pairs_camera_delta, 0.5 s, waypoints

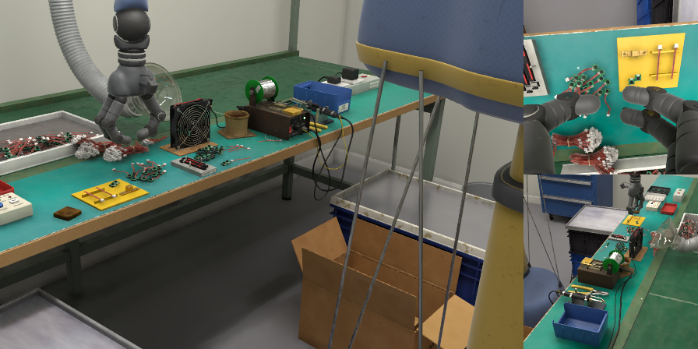R -297 -77 1417, -7 93 35, -75 19 -64, 25, tips 0 -24 158, 15 23 160, -15 23 160. Camera 574, 4 -93 -37

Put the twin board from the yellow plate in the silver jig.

position x=-24 y=+15 z=-40 rotation rx=+0.4 ry=-5.7 rz=-2.3 grip=+1 thumb thumb_x=+0 thumb_y=+0 thumb_z=+0 index index_x=+0 index_y=+0 index_z=+0 middle middle_x=+0 middle_y=+0 middle_z=+0
